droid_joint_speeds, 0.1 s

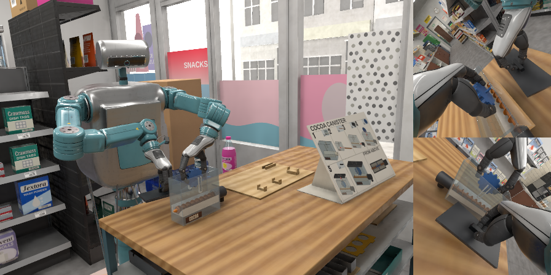R joints 81 30 -92 125 38 -100 104, 435 -94 83, 0 0 -100, 98 -21 0, 7, tips 15 36 124, 21 58 125, 5 59 125. L joints 88 2 -77 49 104 -70 -53, 556 -57 139, 0 0 -100, 7 100 0, 57, tips 15 -10 124, 21 -79 126, 4 -87 125. Torso joints 321. Base. Camera 1353 -756 493, -71 68 -21, 70 71 -5

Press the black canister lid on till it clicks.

[0.00, 0.00, 0.00, 0.00, 0.00, 0.00, 0.00, 1.00, 0.000, 0.000, 0.000, 0.000, 0.000, 0.000, 0.000, 0.000, 0.000, 0.00, 0.00, 0.00, 0.00, 0.00, 0.00, 0.00, 0.55, 0.000, 0.000, 0.000, 0.000, 0.000, 0.000, 0.000, 0.000, 0.000, 0.000, 0.000, 0.000, 0.00]
